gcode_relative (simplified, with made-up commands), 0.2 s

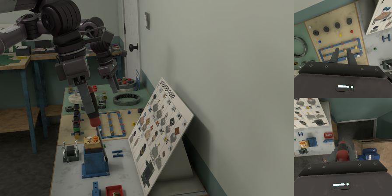R 483 -270 366, 21 0 -98, 7 -100 2, 29. L 555 413 186, 26 2 -96, -30 -95 -10, 26. Base. Camera 539 -1042 646, 10 94 -33, 99 -11 -3

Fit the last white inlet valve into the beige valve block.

T1 G91 G1 X-0.1 Y0.4 Z0.1 A0.0 B0.0 C0.0 S0.1
T2 G91 G1 X3.5 Y53.5 Z4.3 A-2.5 B1.3 C15.5 S25.7
